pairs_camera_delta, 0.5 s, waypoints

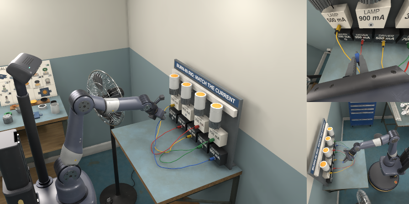R 54 89 1653, 46 38 80, 76 30 -58, 12. Base. Camera 1901, -1 -88 -47

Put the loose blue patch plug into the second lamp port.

position x=+63 y=-7 z=+11 rotation rx=+0.4 ry=+18.1 rz=+9.2 grip=-12 | base forward=+0 left=+0 turn_left=+0.0
